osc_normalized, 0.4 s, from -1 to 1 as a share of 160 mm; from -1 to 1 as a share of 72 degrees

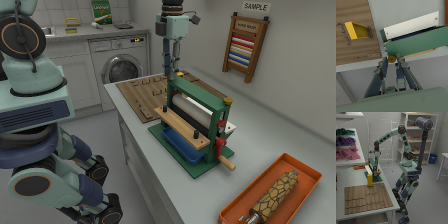R 435 -96 269, -1 0 -100, 9 -100 0, 30. Base. Camera 121 -639 519, 41 72 -56, 88 -48 1

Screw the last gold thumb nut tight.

[0.119, -0.004, -0.006, 0.000, 0.000, 0.007, 0.56, 0.000, 0.000, 0.000]
